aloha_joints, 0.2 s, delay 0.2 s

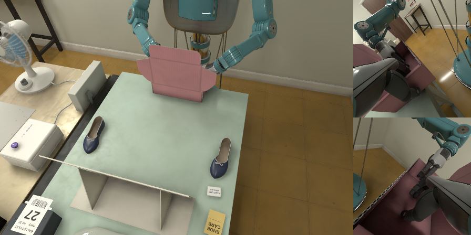R joints 35 13 -43 78 62 -73 -56, 423 -26 18, -5 1 -100, 1 100 1, 49, tips 15 15 125, 21 79 125, 4 79 125. L joints 26 22 -30 89 64 -79 -65, 415 113 29, 1 -3 -100, 1 100 -3, 21, tips 16 -30 123, 21 -65 124, 4 -66 124. Torso joints 369. Base. Camera 1296 245 850, -60 -19 -78, -28 96 -3
[0.458, 0.386, -0.527, 1.547, 1.119, -1.376, -1.127, 0.22, 0.016, -0.030, 0.123, 0.021, -0.065, 0.124, 0.004, -0.066, 0.124, 0.610, 0.231, -0.754, 1.364, 1.074, -1.267, -0.971, 0.51, 0.015, 0.015, 0.125, 0.021, 0.079, 0.125, 0.004, 0.079, 0.125, 0.369, 0.000, 0.000, 0.000]

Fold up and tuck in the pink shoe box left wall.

[0.430, 0.396, -0.475, 1.494, 1.221, -1.350, -1.235, 0.05, 0.017, -0.049, 0.117, 0.020, -0.053, 0.120, 0.005, -0.059, 0.122, 0.607, 0.225, -0.756, 1.328, 1.079, -1.257, -0.995, 0.55, 0.014, 0.016, 0.125, 0.021, 0.080, 0.125, 0.004, 0.086, 0.127, 0.368, 0.000, 0.000, 0.000]
